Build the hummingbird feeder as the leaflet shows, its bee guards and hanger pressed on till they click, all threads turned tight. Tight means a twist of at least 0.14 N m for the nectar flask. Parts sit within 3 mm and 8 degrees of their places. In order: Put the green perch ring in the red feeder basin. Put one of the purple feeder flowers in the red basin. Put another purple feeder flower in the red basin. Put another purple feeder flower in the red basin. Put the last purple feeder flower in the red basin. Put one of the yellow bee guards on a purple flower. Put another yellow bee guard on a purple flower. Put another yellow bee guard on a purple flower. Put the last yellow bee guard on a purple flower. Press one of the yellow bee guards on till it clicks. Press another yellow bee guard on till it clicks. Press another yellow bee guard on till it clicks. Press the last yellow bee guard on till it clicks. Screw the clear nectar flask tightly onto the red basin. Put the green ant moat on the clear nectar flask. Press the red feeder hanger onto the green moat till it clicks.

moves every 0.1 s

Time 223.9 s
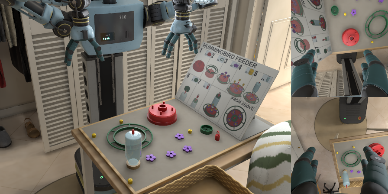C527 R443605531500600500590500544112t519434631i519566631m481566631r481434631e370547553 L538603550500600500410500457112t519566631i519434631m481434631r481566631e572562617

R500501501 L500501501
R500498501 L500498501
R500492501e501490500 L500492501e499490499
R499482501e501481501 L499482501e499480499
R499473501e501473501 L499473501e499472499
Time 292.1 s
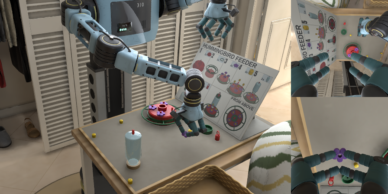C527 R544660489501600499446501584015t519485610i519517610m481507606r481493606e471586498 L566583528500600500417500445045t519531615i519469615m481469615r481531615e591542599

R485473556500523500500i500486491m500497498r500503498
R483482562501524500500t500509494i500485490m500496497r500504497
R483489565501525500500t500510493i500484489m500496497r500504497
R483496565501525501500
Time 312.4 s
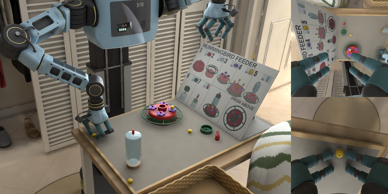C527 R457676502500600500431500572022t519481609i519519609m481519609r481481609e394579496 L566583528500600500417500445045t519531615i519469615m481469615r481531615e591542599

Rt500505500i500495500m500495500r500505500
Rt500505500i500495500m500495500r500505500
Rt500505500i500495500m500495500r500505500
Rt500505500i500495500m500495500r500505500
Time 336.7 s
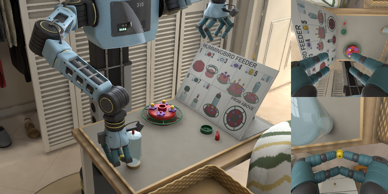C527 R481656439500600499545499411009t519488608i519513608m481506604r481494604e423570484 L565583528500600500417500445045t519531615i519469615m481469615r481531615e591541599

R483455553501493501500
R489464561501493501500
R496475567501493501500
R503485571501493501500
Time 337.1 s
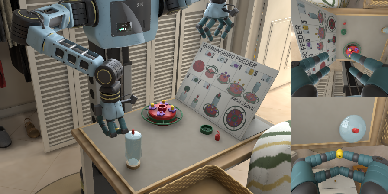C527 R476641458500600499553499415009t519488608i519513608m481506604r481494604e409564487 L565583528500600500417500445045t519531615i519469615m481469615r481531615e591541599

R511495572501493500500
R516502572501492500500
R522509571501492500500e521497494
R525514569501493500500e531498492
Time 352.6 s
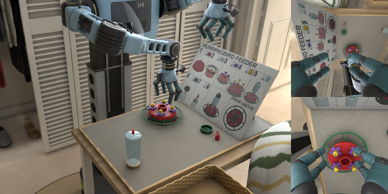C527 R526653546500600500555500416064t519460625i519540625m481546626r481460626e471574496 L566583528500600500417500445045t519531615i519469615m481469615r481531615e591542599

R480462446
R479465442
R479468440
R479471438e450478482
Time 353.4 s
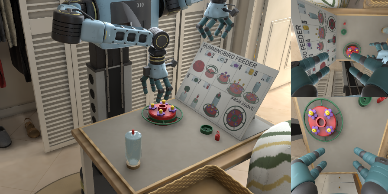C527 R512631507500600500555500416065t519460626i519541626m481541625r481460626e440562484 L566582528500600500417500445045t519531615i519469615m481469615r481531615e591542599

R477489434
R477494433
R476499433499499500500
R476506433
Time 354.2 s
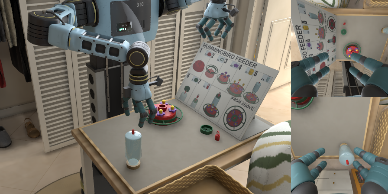C527 R497633466500600501555500417065t519460626i519541626m481541625r481460626e423564484 L566583528500600500417500445045t519531615i519469615m481469615r481531615e591542599

R489524469
R492519480
hold
R498506496
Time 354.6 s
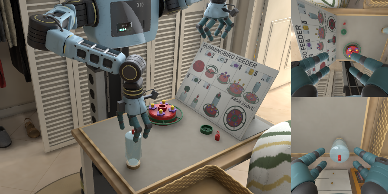C527 R493640458500600500555500417065t519460626i519541626m481541625r481460626e423567484 L566583528500600500417500445045t519531615i519469615m481469615r481531615e591542599

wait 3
R500501501
hold
hold
R500506502
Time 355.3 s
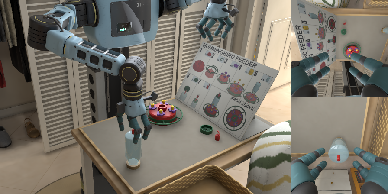C527 R493640457500600500555500417065t519460626i519541626m481541625r481460626e423567484 L566583528500600500417500445045t519531615i519469615m481469615r481531615e591542599

R500512503500500501500
R500519503
R500523502
R499524502
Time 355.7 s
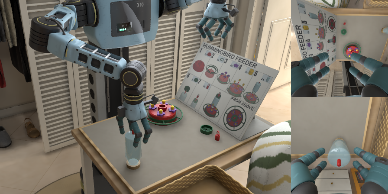C527 R493645458499600500555500417065t519460626i519541626m481541625r481460626e425569484 L566583528500600500417500445045t519531615i519469615m481469615r481531615e591542599

R499522501
R499517501
R499512501
hold
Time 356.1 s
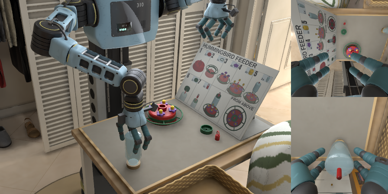C527 R493651458499600500555500417065t519460626i519541626m481541625r481460626e426571483 L566583528500600500417500445045t519531615i519469615m481469615r481531615e591542599

R500503501
hold
hold
Rt500503495i500494492m500493492r500506492
Rt500514486i500486486m500485486r500514486
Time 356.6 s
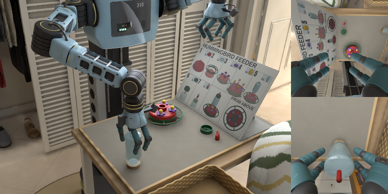C527 R493651458499600500555500417063t519460625i519539624m481540624r481461624e426572483 L566583528500600500417500445045t519531615i519469615m481469615r481531615e591542599

Ri500487487m500487487r500513487
Rt500510490i500491490m500490490r500509490
Rt500503498i500499499m500501500r500501499
Rt500504500i500492499m500492499r500507499
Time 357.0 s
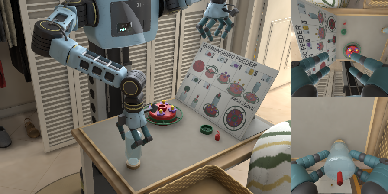C527 R493651458499600500555500417040t519472612i519529613m481529613r481471613e426572483 L566583528500600500417500445045t519531615i519469615m481469615r481531615e591542599

Rt500510497i500483494m500483494r500517494
Rt500515493i500476487m500475486r500524488
Ri500477488m500477487
Rm500477487
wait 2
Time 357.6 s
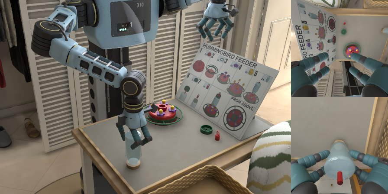C527 R493651458499600500555500417037t519474613i519527614m481527614r481473614e426572483 L566583528500600500417500445045t519531615i519469615m481469615r481531615e591542599

R499490501
R500479503500499500500
R503469512500495500500
R507464525500489500500
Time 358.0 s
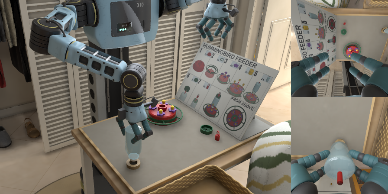C527 R494645459500600500558500418037t519474613i519527614m481527614r481473614e425570484 L566583528500600500417500445045t519531615i519469615m481469615r481531615e591542599

R512465540500483500500
R516467552500479500500
R518472561501476500500
R520476566501476500500e514485500
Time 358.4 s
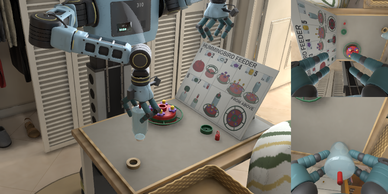C527 R499635475500600500574500433037t519474613i519527614m481527614r481473614e424566484 L566583528500600500417500445045t519531615i519469615m481469615r481531615e591542599

R520479568501475500500
R521483569501475500500
R521486570501475500500
R521490570501476500500
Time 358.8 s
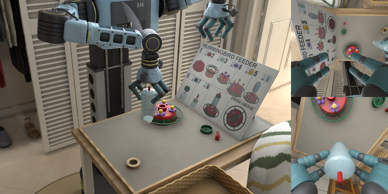C527 R507629496500600500589500455037t519474613i519527614m481527614r481473614e431562483 L566583528500600500417500445045t519531615i519469615m481469615r481531615e591542599

R521494571500476500500
R521498571500476499500
R521504571501475500500e548497510
R521508570501476500500e551498514
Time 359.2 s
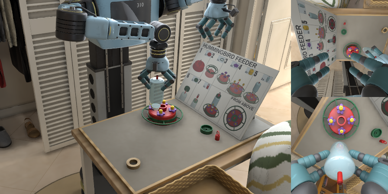C527 R515628517500600499598500480037t519474613i519527614m481527614r481473614e445561485 L566583528500600500417500445045t519531615i519469615m481469615r481531615e591542599

R519513564501477500500
R516517556501480499500
R512517543501484499500
R508514531501489499500
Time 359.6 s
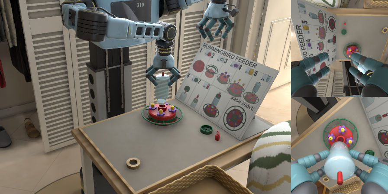C527 R520632533500600500600500499037t519474613i519527614m481527614r481473614e459562489 L566583528500600500417500445045t519531615i519469615m481469615r481531615e591542599

R504509518
hold
hold
R499501501500499500500
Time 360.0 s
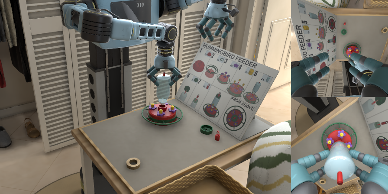C527 R522634537500600500600500505037t519474613i519527614m481527614r481473614e463564491 L566583528500600500417500445045t519531615i519469615m481469615r481531615e591542599

hold
Rt500513494m500477486
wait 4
R498501500
hold
hold
hold
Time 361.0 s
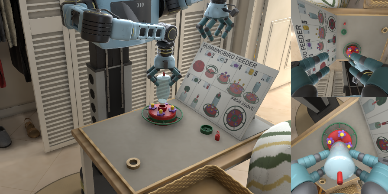C527 R522635537500600500600500505037t519474613i519527614m481527614r481473614e463564491 L566583528500600500417500445045t519531615i519469615m481469615r481531615e591542599

R499505500
R499508499
R499510499
R499508499
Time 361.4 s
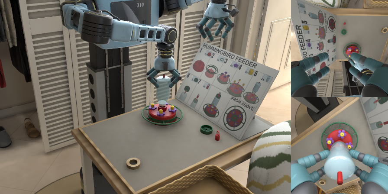C527 R522637537500600500600500505037t519474613i519527614m481527614r481473614e463565491 L566583528500600500417500445045t519531615i519469615m481469615r481531615e591542599

R499507500
R499506501
R498506501
R498505501
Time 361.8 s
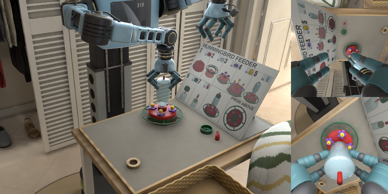C527 R522638537500600500600500505037t519474613i519527614m481527614r481473614e463566491 L566583528500600500417500445045t519531615i519469615m481469615r481531615e591542599

R498504501
R498504501
hold
hold
R498503500500502500500
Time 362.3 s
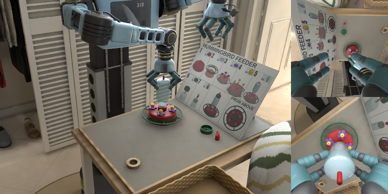C527 R521639537501600500600499505037t519474613i519526614m481527613r481473613e463566491 L566583528500600500417500445045t519531615i519469615m481469615r481531615e591542599

R498503500500512500500
R498504500500525500500
R498504500501543500500
R498504500501558500500
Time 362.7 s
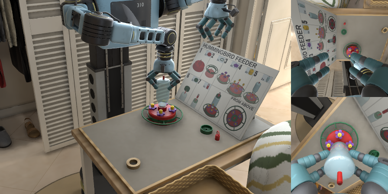C527 R521639537501600500597499476037t519474613i519526614m481527613r481473613e463566491 L566583528500600500417500445045t519531615i519469615m481469615r481531615e591542599

R498504500501568500500
R498504500501573500500
R498504500501574500500
R498504500501575500500
